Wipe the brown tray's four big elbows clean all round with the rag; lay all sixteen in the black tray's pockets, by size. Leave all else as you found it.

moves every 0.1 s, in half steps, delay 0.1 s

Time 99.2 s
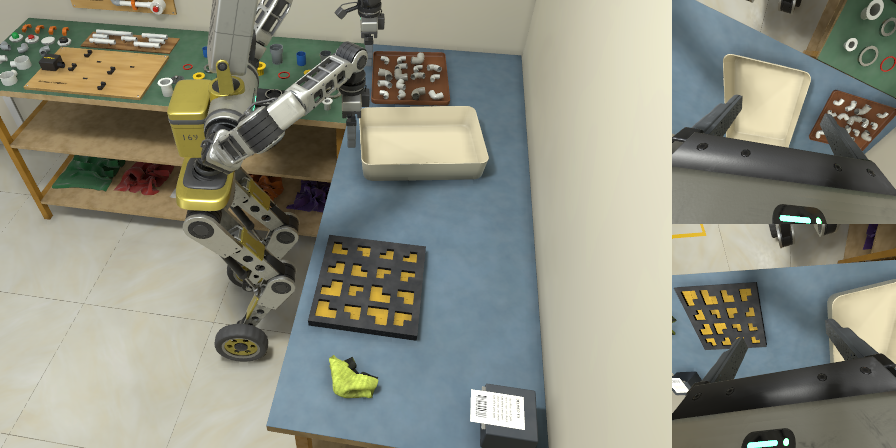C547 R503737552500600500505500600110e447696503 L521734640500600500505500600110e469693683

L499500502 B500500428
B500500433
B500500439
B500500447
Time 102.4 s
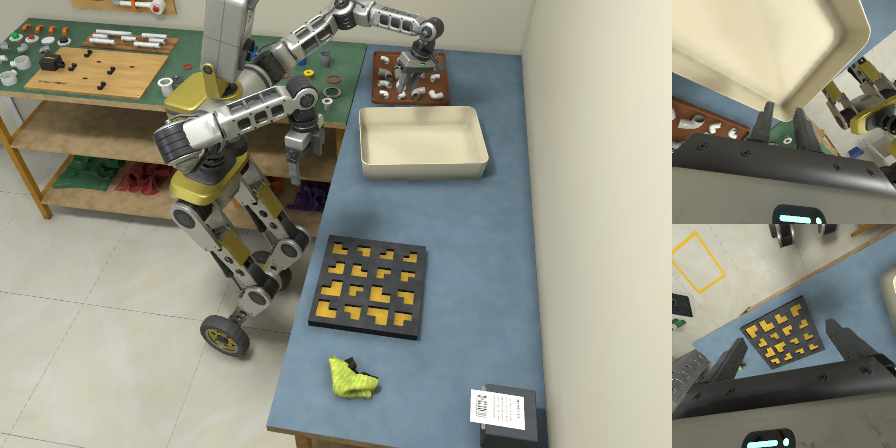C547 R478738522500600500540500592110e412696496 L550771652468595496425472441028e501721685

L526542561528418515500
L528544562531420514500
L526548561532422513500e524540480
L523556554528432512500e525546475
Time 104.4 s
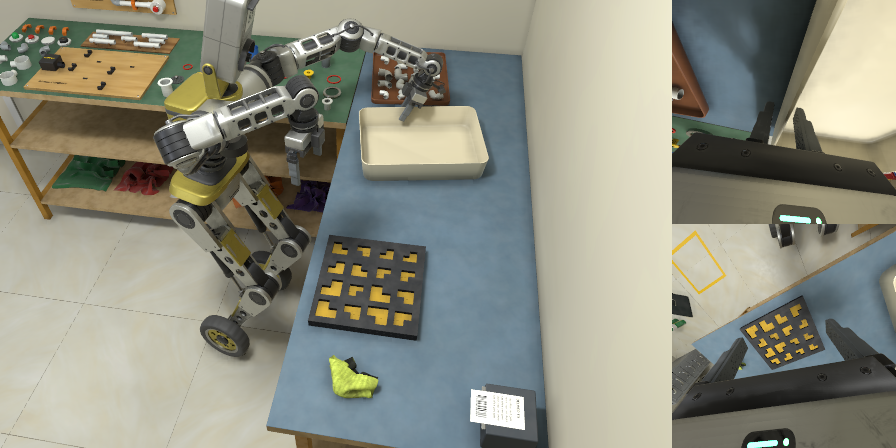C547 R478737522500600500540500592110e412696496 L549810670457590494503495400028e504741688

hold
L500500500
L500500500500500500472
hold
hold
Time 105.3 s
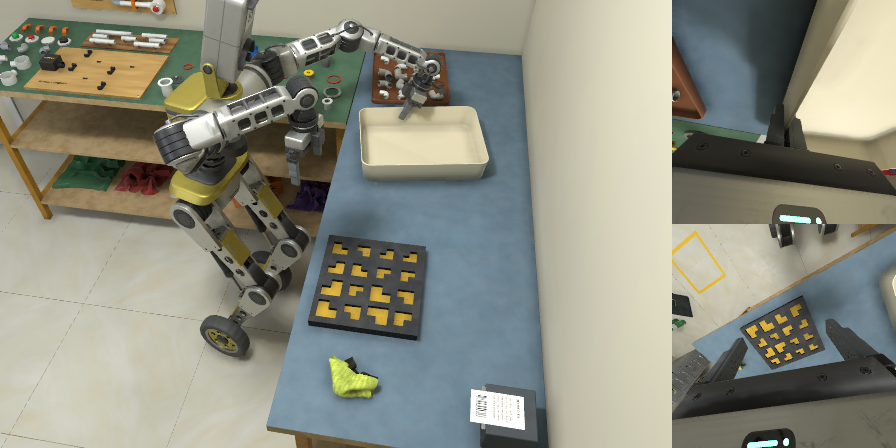C547 R478738522500600500540500592110e412696496 L549810670458590492503492400003e504742689

L500502500507498500500
L500502496507494500500
L503502488508486498500
L507502481508478498500
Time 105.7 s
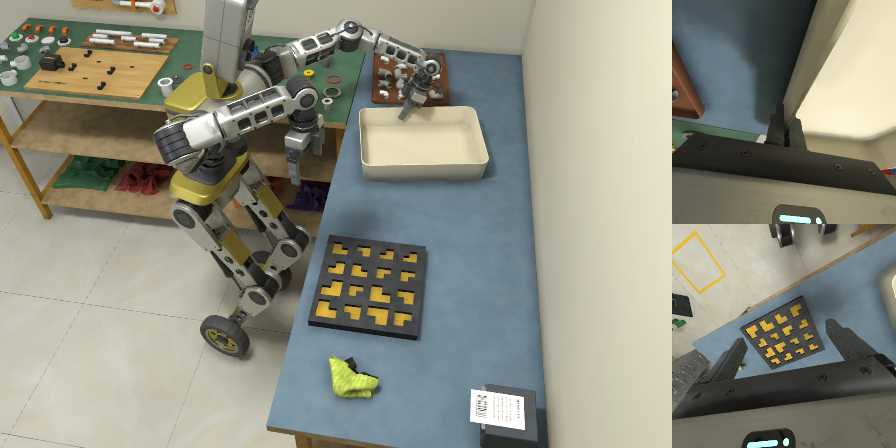C547 R478737522500600500540500592110e412696496 L549810669458590491506493400003e504742689

L510500473507472497500
L511500467507468497500
L510500464504466498500
L512500465503464499500
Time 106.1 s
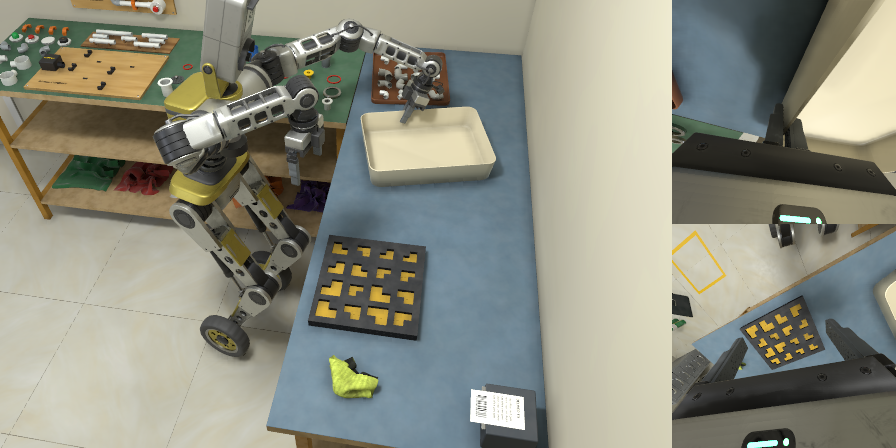C547 R478737522500600500540500592110e412696496 L550810663461591485524495403005e504741689

L511500467503464499500
L509500466502464501500
L509500466502464501500
L512500465502464501500
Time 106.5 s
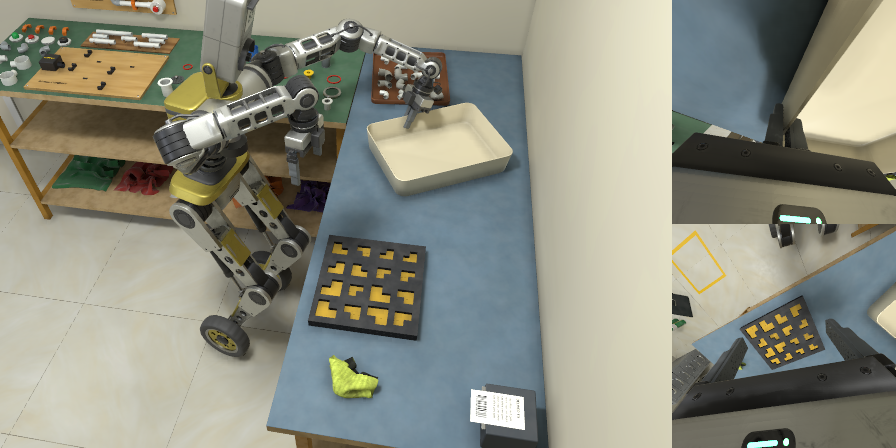C547 R478737522500600500540500592110e412696496 L552810656466591476547494412005e504742689

L515500465501464503500
L516500463502466504500
L520500460503466502500
L526500457503464502500
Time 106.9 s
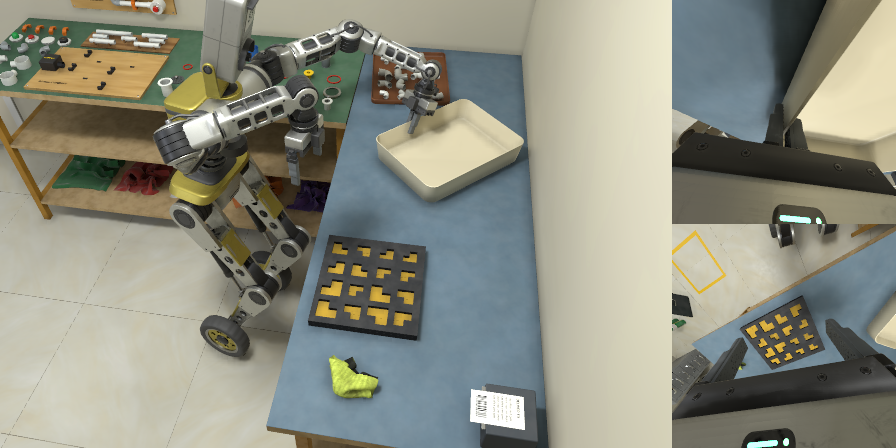C547 R478737522500600500540500592110e412696496 L556810648473591468566494426005e505742687

L530500455503464502500e515490472
L533500454504466500500e517490468
L534500453503466502500
L544500452502464501500
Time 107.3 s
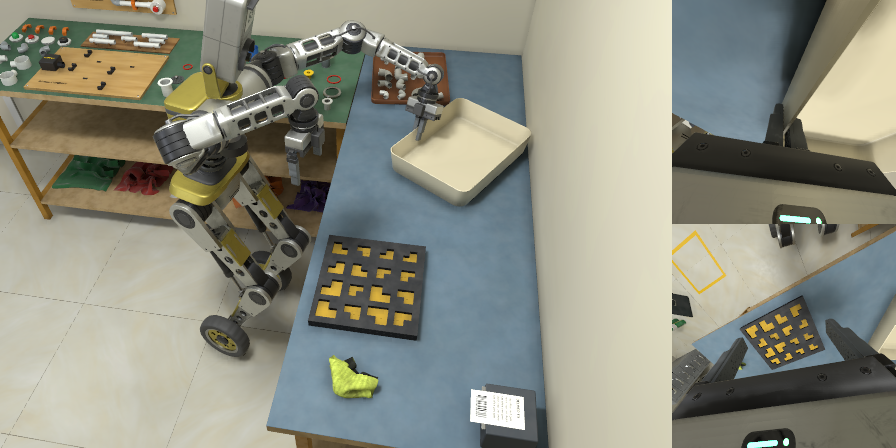C547 R478737522500600500540500592110e412696496 L560810638481591464582495443005e507741683

L557498453503462499500
L566496454501462498500
L565496460500462500500
L558498467500466500500
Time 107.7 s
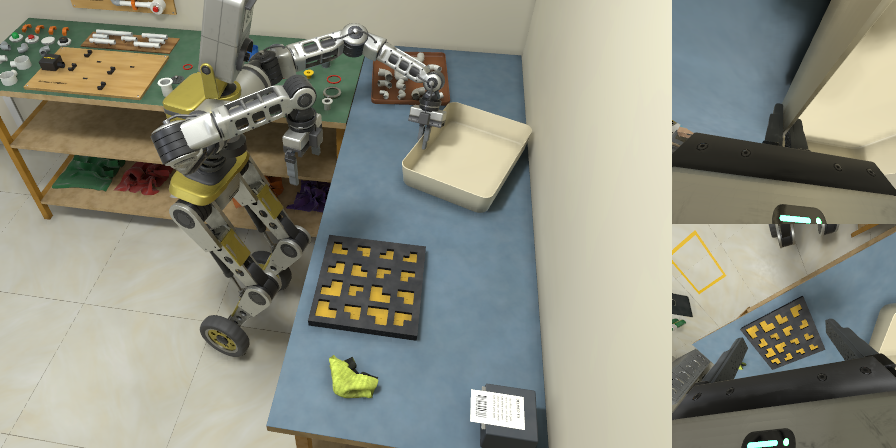C547 R478737522500600500540500592110e412696496 L567810626490591459593494464004e510741676

L530502467500474504500
L519502474500478507500
L512502481500484507500
L505502489500490504500
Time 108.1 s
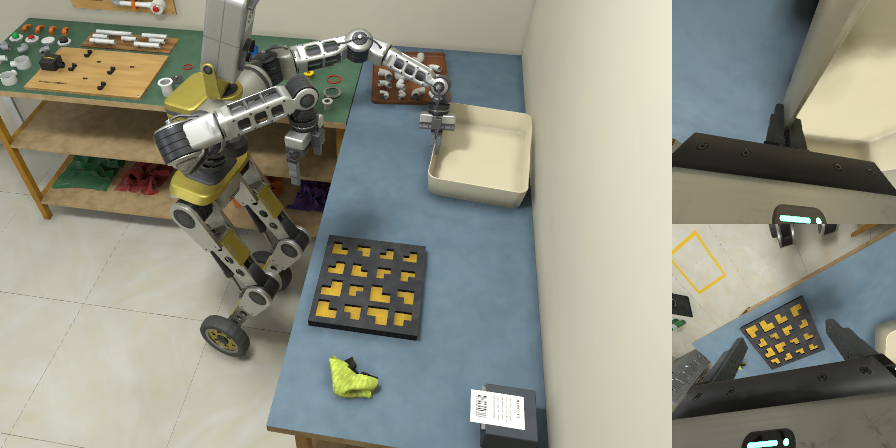C547 R478737522500600500540500592110e412696496 L575810620498590457598493482004e512741671

hold
hold
hold
hold
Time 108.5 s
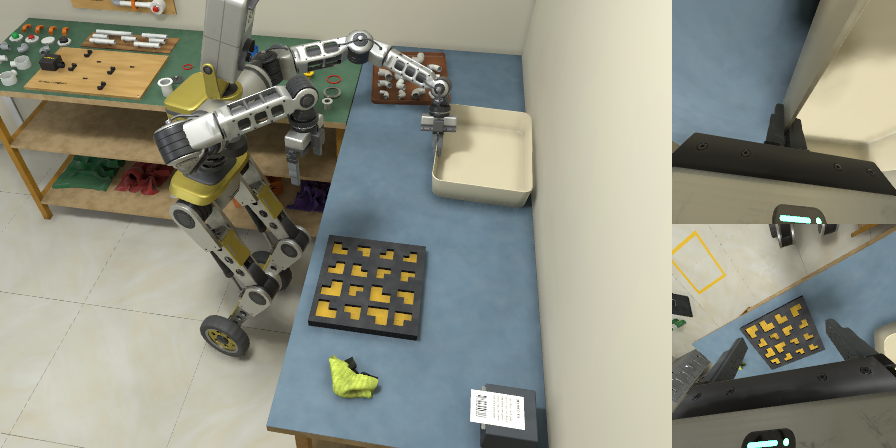C547 R478737522500600500540500592110e412696496 L575810619499590457598493484003e512741671

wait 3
L499502502
hold
L497502501
hold
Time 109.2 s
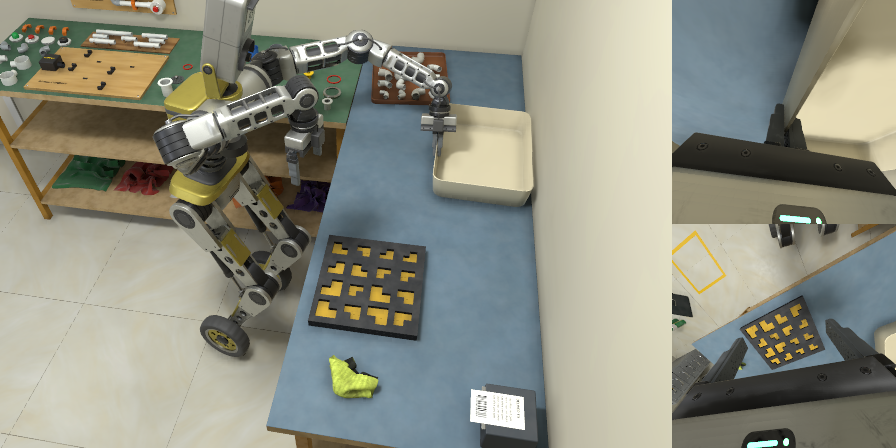C547 R478737522500600500540500592110e412696496 L576810619500590457598493484003e512741671

L497500501500498504526
hold
hold
hold
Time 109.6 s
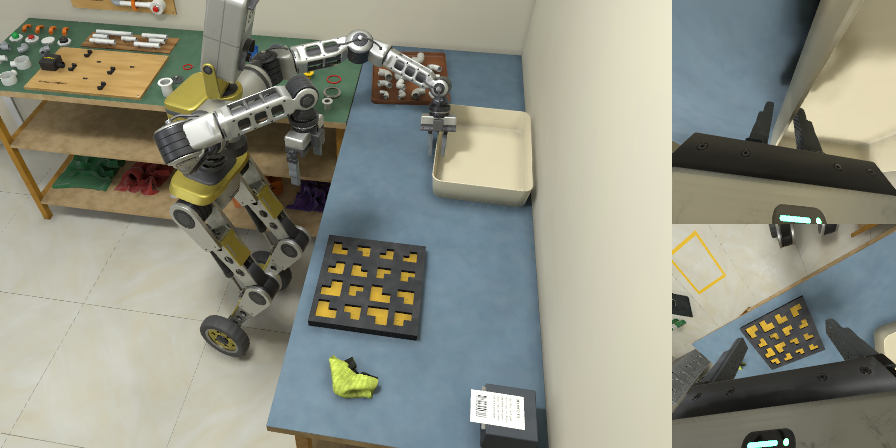C547 R478737522500600500540500592110e412696496 L575810619499590457599494485029e512742671

hold
L500488500
L500472500
L500450500
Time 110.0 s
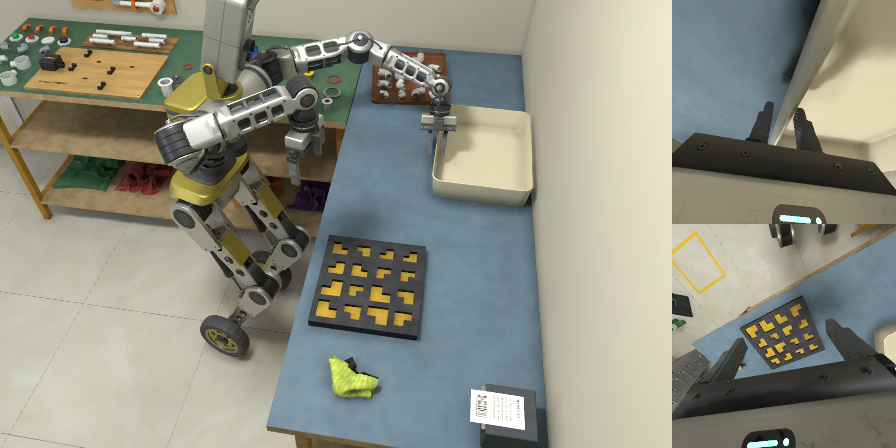C547 R478738522500600500540500592110e412696496 L575807619498590457599495485029e512740671

L498434503500502500484
L492426514502512497500
L483432532505528489500
L467458562508550476500
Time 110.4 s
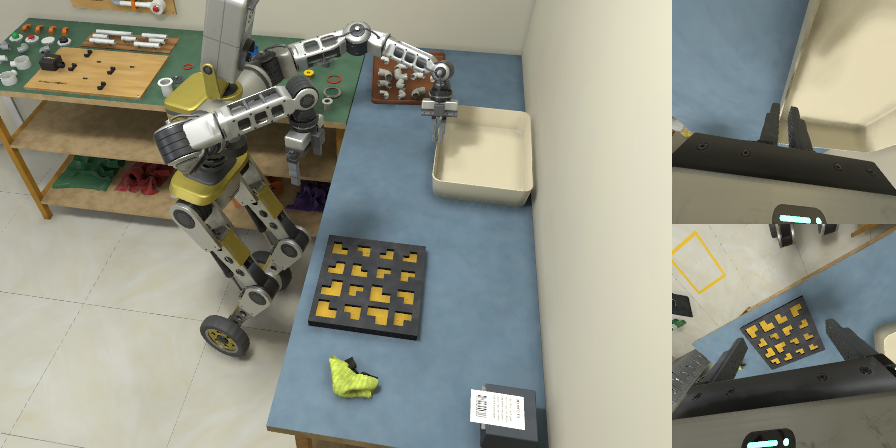C547 R478738522500600500540500592110e412696496 L573793622498591459596491475013e510733675

L455486585510572469500
L450500596510582469500
L448500595512584470500e450502577
L447500597512584470500e448506573
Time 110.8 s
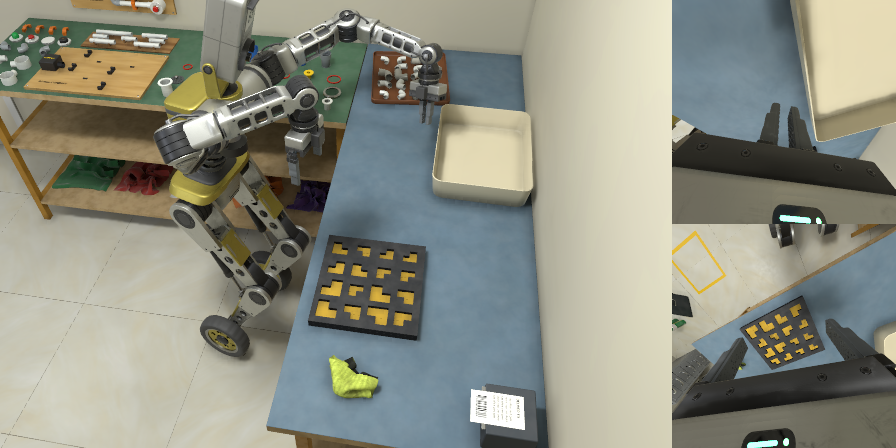C547 R478738522500600500540500592110e412696496 L563791642499594467563475427013e500733693

L447502597512586472500
L447504597512586477500
L448502595512588477500
L448500595513588480500
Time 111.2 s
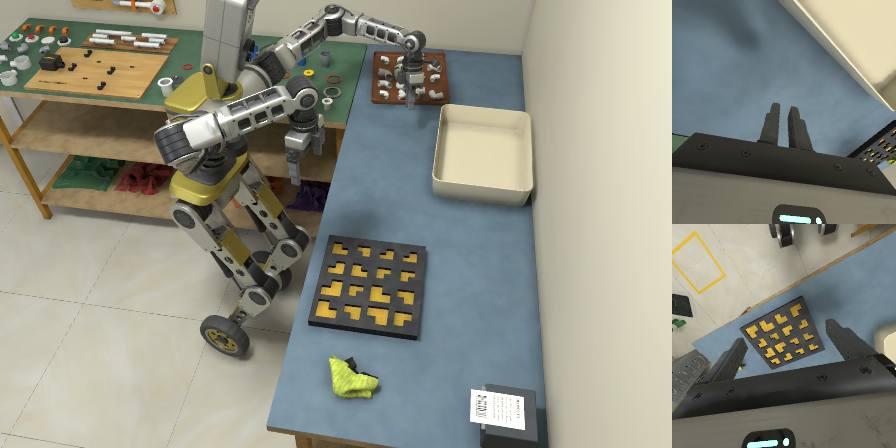C547 R478738522500600500540500592110e412696496 L552791663499597476502476403013e487738707

L448500595513588482500
L450500596512588484500
L450500596511588486500
L447500597513590487500
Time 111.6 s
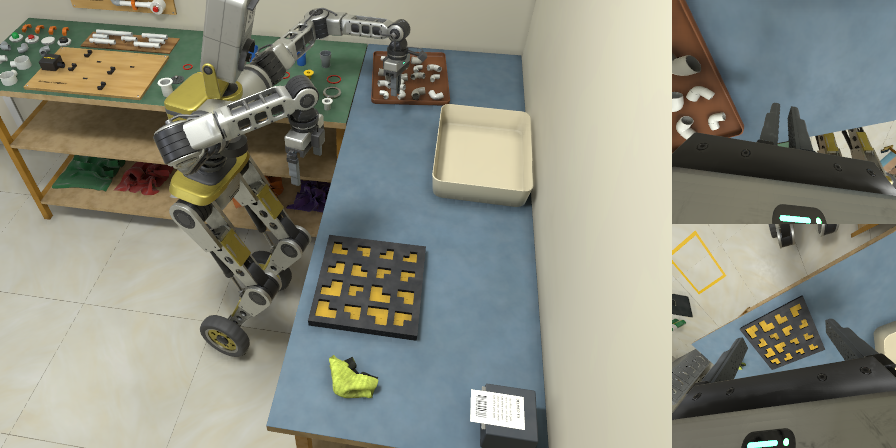C547 R478738522500600500540500592110e412696496 L541791684500599485440488421013e474747716

L447502597514590490500e445552520
L450502596514590492500
L452504593513588494500
L456518583513578498500e448520512
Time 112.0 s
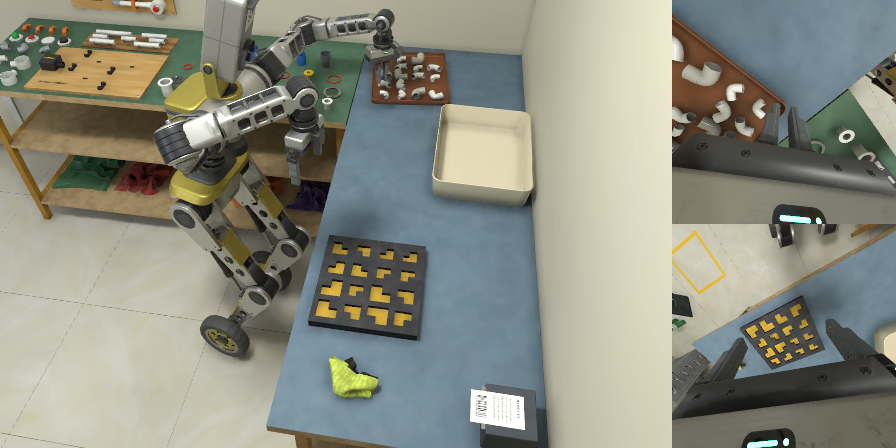C547 R478738522500600500540500592110e412696496 L530792704501600495403499475013e462758720

L462536568510564499500e450504512
L478548540507538500500e467500508
L492550516503516499500e482504503
L501540503e493506500
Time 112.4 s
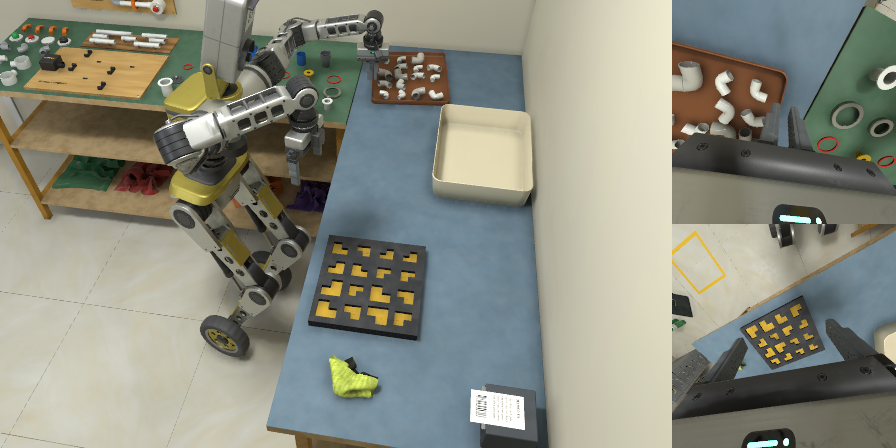C547 R478737522500600500540500592110e412696496 L525801714500600500400500506013e454759722

L501526498500500500500
hold
L500502500
hold
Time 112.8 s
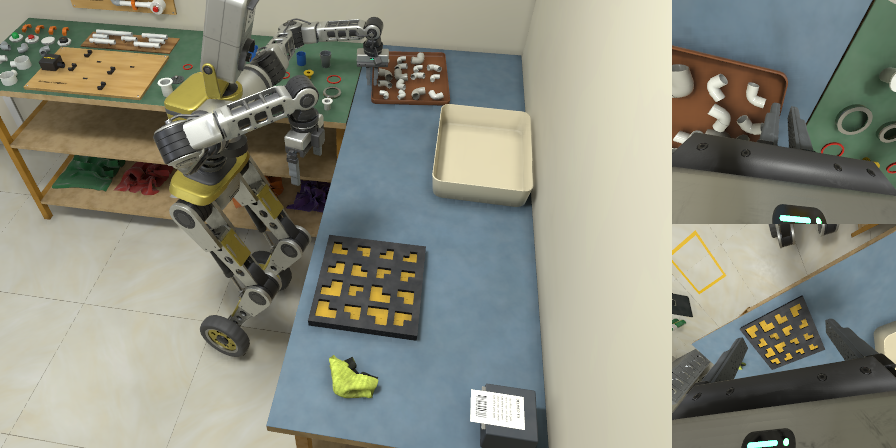C547 R478737522500600500540500592110e412696496 L525804714500600500400500506013e454760722

hold
hold
hold
L501500498
hold
L501498498
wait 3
L500522500
